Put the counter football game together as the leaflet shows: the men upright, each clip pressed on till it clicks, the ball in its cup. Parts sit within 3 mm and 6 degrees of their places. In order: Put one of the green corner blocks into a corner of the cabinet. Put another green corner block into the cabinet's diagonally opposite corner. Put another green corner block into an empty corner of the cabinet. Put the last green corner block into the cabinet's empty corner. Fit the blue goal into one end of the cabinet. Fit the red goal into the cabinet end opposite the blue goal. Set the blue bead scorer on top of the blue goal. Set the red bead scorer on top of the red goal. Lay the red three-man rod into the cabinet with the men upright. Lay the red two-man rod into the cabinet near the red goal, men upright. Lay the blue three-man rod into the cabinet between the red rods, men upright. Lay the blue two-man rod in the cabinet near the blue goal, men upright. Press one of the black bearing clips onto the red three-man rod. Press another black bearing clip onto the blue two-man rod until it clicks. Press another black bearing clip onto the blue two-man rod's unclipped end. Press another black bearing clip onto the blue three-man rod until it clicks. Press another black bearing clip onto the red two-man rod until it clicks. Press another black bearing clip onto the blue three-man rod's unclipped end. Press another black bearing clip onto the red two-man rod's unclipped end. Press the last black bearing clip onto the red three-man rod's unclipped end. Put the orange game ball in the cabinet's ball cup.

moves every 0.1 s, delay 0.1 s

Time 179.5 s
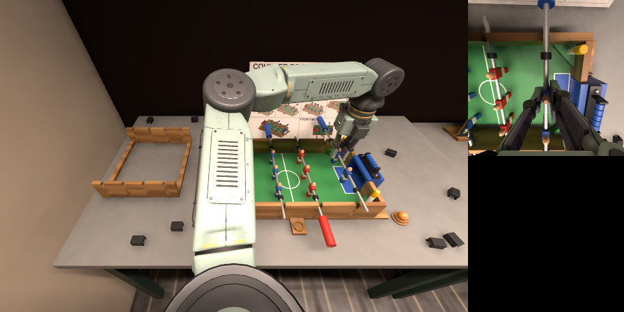C546 R582613364500600500600500500013e496551337 E500546

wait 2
R500506500
R499512500
R499515500
R500514500501500500500
R500513500
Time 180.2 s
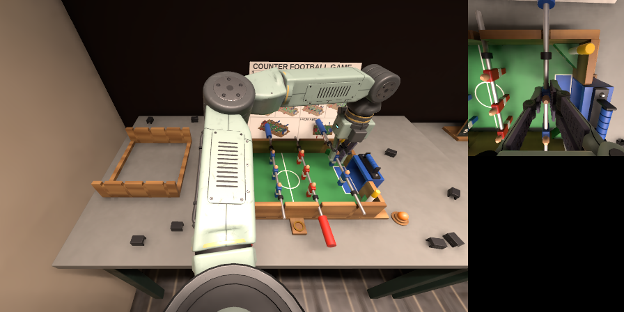C546 R582617364500600500600500500013e495553338 E500546

R500512500
R500507500
R500502500
hold
hold
R500501500500500500517
